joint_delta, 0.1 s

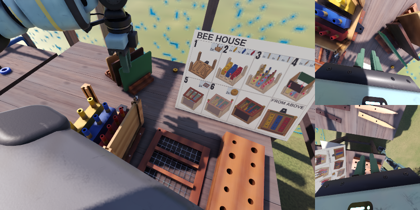R joints 161 64 -108 105 -67 105 101, 440 -366 302, 0 0 -100, -86 -51 0, 14. L joints 130 59 -90 106 99 -98 -20, 487 317 190, -1 0 -100, 93 37 -1, 18. Torso joints 382. Base. Head 29 52. Camera 190 36 478, 55 30 -78, 48 -88 0

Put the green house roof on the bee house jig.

L495493500465493500567500 B500500500
